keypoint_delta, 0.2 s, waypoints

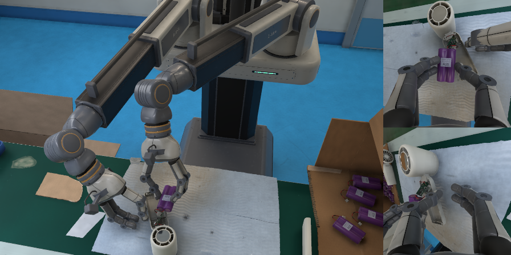R -134 721 451, 58 78 -23, -80 60 2, 15, tips 0 -17 146, 12 15 147, -12 16 147. L -65 681 493, 10 87 -48, -95 22 21, 28, tips 0 22 145, 12 -21 146, -12 -25 146. Camera 1503, 0 68 73, 100 1 0

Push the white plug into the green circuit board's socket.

R502501502504497500497502500i500500500m500500500 L520498498497496500465503496t500488496i500505499m500513497
